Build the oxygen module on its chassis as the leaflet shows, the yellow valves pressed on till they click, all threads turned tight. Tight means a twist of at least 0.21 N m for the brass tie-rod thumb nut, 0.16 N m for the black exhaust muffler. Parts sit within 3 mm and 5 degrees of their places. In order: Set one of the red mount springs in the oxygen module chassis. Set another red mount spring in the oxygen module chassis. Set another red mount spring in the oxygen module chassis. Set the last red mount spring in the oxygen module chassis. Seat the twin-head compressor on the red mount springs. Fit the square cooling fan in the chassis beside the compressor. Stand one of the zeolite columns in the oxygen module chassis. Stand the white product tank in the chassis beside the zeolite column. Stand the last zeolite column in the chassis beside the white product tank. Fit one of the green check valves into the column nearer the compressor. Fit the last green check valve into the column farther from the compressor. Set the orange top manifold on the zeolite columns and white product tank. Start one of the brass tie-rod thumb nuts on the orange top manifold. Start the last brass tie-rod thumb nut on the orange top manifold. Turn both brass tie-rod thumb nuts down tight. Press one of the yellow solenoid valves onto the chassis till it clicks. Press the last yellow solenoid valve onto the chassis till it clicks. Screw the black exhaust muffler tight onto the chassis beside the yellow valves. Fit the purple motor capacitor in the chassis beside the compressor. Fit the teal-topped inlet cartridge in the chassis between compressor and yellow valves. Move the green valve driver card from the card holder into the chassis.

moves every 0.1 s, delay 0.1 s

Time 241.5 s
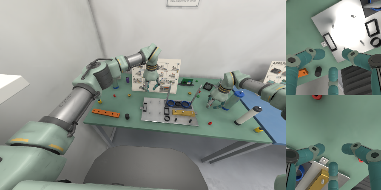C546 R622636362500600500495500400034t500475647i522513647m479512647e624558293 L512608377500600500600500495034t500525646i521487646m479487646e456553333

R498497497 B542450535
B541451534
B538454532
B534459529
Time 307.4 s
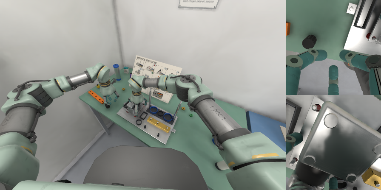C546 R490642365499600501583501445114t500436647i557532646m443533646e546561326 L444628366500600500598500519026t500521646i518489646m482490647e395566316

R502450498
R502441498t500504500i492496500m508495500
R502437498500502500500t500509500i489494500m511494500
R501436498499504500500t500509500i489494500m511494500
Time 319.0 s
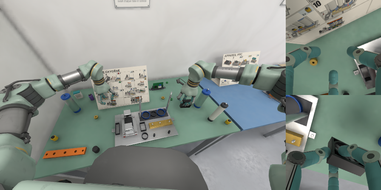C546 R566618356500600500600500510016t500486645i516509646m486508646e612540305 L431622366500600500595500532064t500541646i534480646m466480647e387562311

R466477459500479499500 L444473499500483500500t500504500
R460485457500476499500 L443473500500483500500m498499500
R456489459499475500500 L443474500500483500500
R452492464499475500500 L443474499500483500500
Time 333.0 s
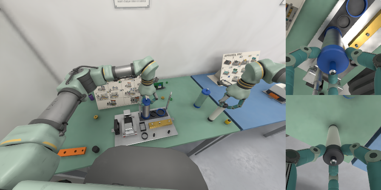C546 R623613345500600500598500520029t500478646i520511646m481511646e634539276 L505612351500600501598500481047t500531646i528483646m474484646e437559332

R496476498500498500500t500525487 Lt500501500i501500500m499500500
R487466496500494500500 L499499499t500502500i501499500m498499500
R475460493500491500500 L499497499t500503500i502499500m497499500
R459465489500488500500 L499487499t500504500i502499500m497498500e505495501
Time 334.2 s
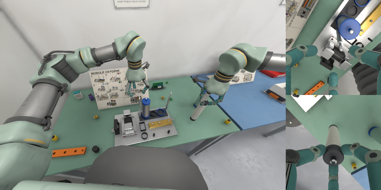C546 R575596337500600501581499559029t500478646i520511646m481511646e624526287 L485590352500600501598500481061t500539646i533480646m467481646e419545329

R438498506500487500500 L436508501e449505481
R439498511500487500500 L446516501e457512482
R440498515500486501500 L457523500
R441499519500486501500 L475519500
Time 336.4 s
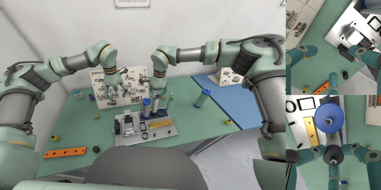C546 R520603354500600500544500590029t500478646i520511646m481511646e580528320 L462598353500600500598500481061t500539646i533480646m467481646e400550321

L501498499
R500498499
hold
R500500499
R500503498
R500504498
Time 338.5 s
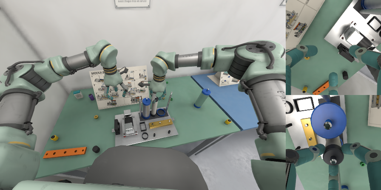C546 R519609355499600500544500590034t500475646i522512647m479512647e580532321 L462598353500600500598500481061t500539646i533480646m467481646e401550321

Rt500496500i504503500m496502500
Rm496502501
Rt500498501i502501500
hold
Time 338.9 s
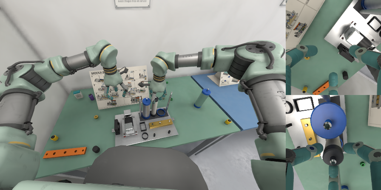C546 R519609354499600500544500590043t500470646i526515647m475515647e580532321 L462598353500600500598500481061t500539646i533480646m467481646e401550321

hold
R501489498
R501477498t500498500i501501500m498501500
R503460499500504500500t500490500i509505500m491505500
R506449500500510500500t500485500i513507500m487507500
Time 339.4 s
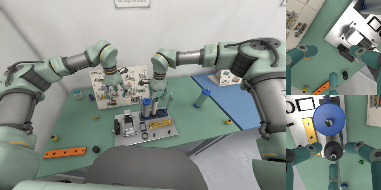C546 R520602354499600500545500589049t500467647i528516647m472516647e580528320 L462598353500600500598500481061t500539646i533480646m467481646e401550321

R517447503500516500500i511506500m489506500
R531452506500519500500
R546468510500519500500
R555483512500519500500
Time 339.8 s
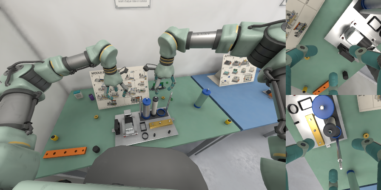C546 R530585357499600501564500577073t500455647i538522647m462522647e587518314 L462598353500600500598500481061t500539646i533480646m467481646e401550321

R559499513500519500500
R560507514500520500500
R559512514500519499500
R559512514500519499500
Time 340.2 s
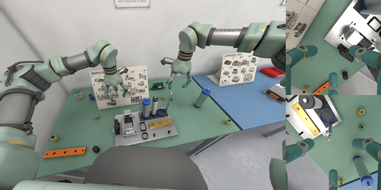C546 R551587363499600501581500559073t500455647i539522647m461522647e598520309 L462598353500600500598500481061t500539646i533480646m467481646e400550321

R558512513500519499500
R558512513500519500500
R558513513500519500500
R559513514500519500500
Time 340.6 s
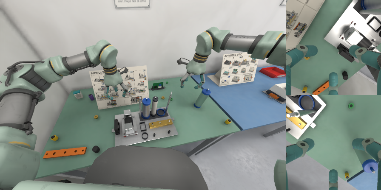C546 R573592368499600500593501537073t500455647i539522647m461522647e607525305 L462598353500600500598500481061t500539646i533480646m467481646e400550321

R559513514500519499500
R558512514500519499500
R556512513500519499500
R554511512500519500500
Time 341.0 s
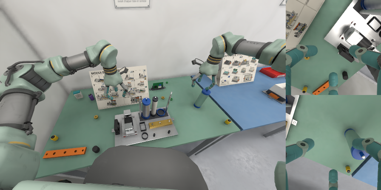C546 R595597374500600500599501513073t500455647i539522647m461522647e610530304 L462598353500600500598500481061t500539646i533480646m467481646e400550321

R548510510501516500500
R539508508501513499500
R525505505501508499500
R511501502500504499500
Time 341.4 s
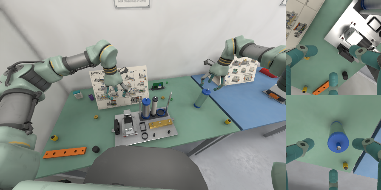C546 R611601378499600500600501495073t500455647i539522647m461522647e609535306 L462598353500600500598500481061t500539646i533480646m467481646e400550321

hold
R498498498
hold
hold
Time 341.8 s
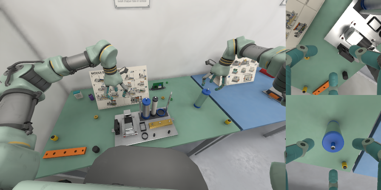C546 R612601378500600500600500494073t500455647i539522647m461522647e609536307 L462598353500600500598500481061t500539646i533480646m467481646e400550321

R499502497
R499508496
R499516495
R499522496
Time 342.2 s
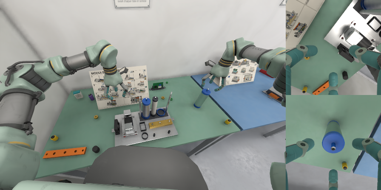C546 R612604378500600500600500494073t500455647i539522647m461522647e610537306 L462598353500600500598500481061t500539646i533480646m467481646e400550321

R499526497
R499526498t500502500i498499500m502499500
R499521498t500505500i496498500m504498500
R499514498i496498500m504498500
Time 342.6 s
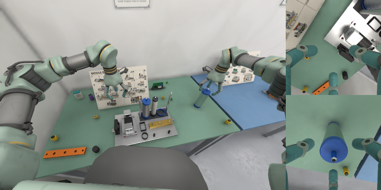C546 R612614377500600500600500494070t500457647i537521647m463521647e610543307 L462598353500600500598500481061t500539646i533480646m467481646e400550321

R499507498t500505500i496498500m505497500
Rt500505500i496498500m505497500 L499499498
Rt500505500i496498500m505497500
Rt500505500i496497500m505497500
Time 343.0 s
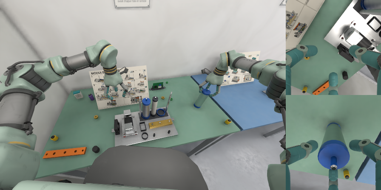C546 R612616377500600500600500494058t500464647i533519647m468518647e610544307 L462598353500600500598500481061t500539646i533480646m467481646e400550321

Rt500505500i496497500m505497500
Rt500505500i496497500m505497500
Rt500505500i499500500m501500500
Rt500510497i487493496m513492495
Rt500523490i470483485m530483484
Rt500534481i458476470m542475469
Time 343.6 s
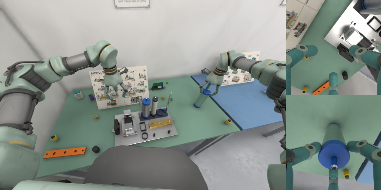C546 R612616377500600500600500494048t500469647i529517647m472516647e610544307 L462598353500600500598500481061t500539646i533480646m467481646e400550321

Rt500535480i457475469m543475468
Rt500534481i458476470
Rt500533482
R498497498
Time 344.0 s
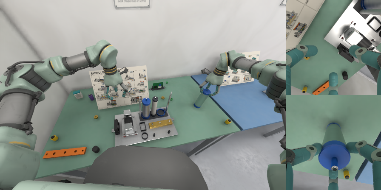C546 R612616377500600500600500494046t500471645i528517646m473516646e610544307 L462598353500600500598500481061t500539646i533480646m467481646e400550321

R497496497m543476468
hold
hold
hold
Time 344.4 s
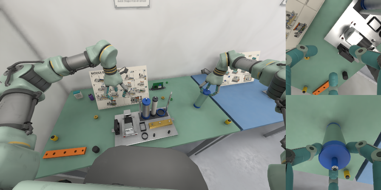C546 R612616377500600500600500494046t500471645i528517646m473516646e610544306 L462598353500600500598500481061t500539646i533480646m467481646e400550321

R498486498
R495475498500499500500
R486462498500497500500
R474455498500494500500
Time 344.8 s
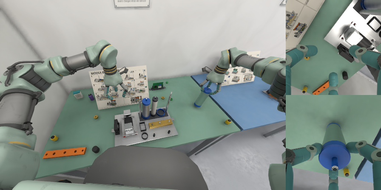C546 R610610377500600500600500495046t500471645i528517646m473516646e610540306 L462598353500600500598500481061t500539646i533480646m467481646e400550321

R461453499500491500500
R454455499500489500500
R450458499500487500500
R450459499500487500500
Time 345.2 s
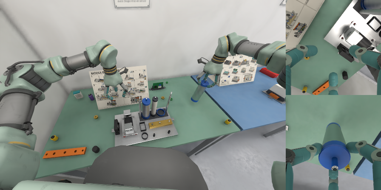C546 R595594378500600500600500509046t500471645i528517646m473516646e606529307 L462598353500600500598500481061t500539646i533480646m467481646e400550321

R449460499500487500500
R450460499500488500500
R449460499500488500500
R450459499500488500500
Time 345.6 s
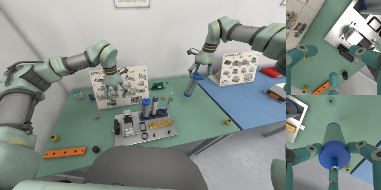C546 R576580378500600500597500525046t500471645i528517646m473516646e597520309 L462598353500600500598500481061t500539646i533480646m467481646e400550321

R450459498500488500500
R451460496500488500500
R451460492500487500500
R453460487500487500500
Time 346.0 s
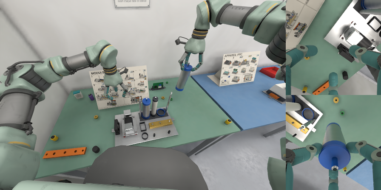C546 R558565377500600500592500540046t500471645i528517646m473516646e585512311 L462598353500600500598500481061t500539646i533480646m467481646e400550321

R455460480500488500500
R458461473500488501500
R462467463500488501500
R467478458500487500500
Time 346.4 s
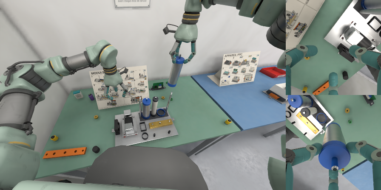C546 R542552369500600500584500555046t500471645i528517646m473516646e579503308 L462598353500600500598500481061t500539646i533480646m467481646e401550321

R474504461500488500500m544477468
R481530470500489500500
R490551482500493500500
R496558492
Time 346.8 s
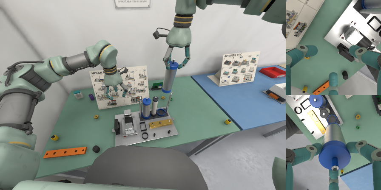C546 R533560358501600501575499566046t500471645i528517646m473517646e584505308 L462598353500600500598500481061t500539646i533480646m467481646e401550321

R499560497
R500559498
R500559497500500501500
R500557497
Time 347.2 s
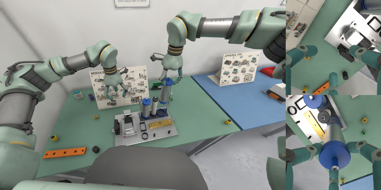C546 R533584357500600500575500566046t500471645i528517646m473517646e588517313 L462598353500600500598500481061t500539646i533480646m467481646e400550321

R500551498
R501544499
R501534499
R500525498
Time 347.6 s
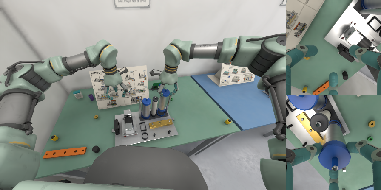C546 R533602357500600500575500566046t500471645i528517646m473517646e589528316 L462598353500600500598500481061t500539646i533480646m467481646e400550321

R500513498i457477469
hold
hold
hold
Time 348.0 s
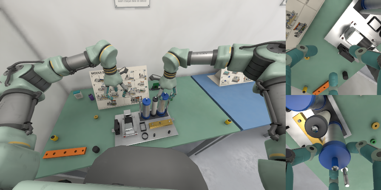C546 R533606357500600500575500566046t500471645i528517646m473517646e590531317 L462598353500600500598500481061t500539646i533480646m467481646e400550321

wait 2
R501498499
R502498499
hold
R501497499
hold
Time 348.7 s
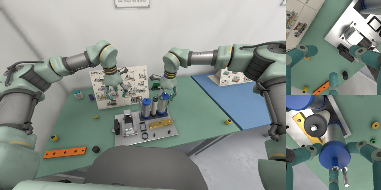C546 R533606357500600500575500566046t500471645i528517646m473517646e590531317 L462598353500600500598500481061t500539646i533480646m467481646e400550321

hold
hold
R500500497500500499500
R500502497501500499500
R500503497
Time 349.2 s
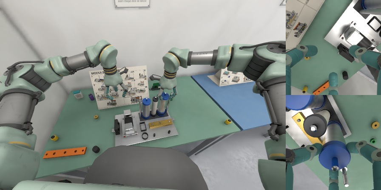C546 R533607357501600500575499566046t500471645i528517646m473517646e589531317 L462598353500600500598500481061t500539646i533480646m467481646e400550321

R500502498
R500502498
R500504498
R500508498
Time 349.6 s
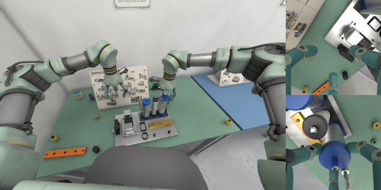C546 R533609357501600501575499566046t500471645i528517646m473517646e590532317 L462598353500600500598500481061t500539646i533480646m467481646e400550321

R500511499
R500508499
hold
Rt500531483
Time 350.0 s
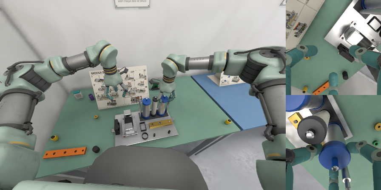C546 R533612357501600501575499566046t500471645i528517646m473517646e589535318 L462598353500600500598500481061t500539646i533480646m467481646e400550321

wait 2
R501500498t500517493i475487489m526487488 L488500499500494500500t500493500i493504500m507504500
Rt500500501i499500500m501500500 L474502498500488500500t500489500i490506500m510506500
Rt500499500i501501500m499501500 L458505498500480500500t500493500i494504500m506504500
R500498498t500498500i501501500m498501500 L448506498500476500500t500494499i492505498m508505498
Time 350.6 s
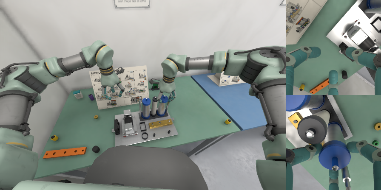C546 R533612357501600501575499566050t500469646i530518646m472518646e589535318 L454599353500600500600500494043t500530646i526485646m474485646e394551317

R500488498t500497499i502501500m498501500 L440507498500472500500t500498500i498502500m502501500
R501475498t500495500i503501500m496502500 L438507498500471500500t500495499i492505498m508504498
R502459498t500495501i503501500m497501500 L437507497500470500500t500485494i481511491m519511491
R504451494t500496501i501500500 L437507497500471500500t500498500i497502499m503502499
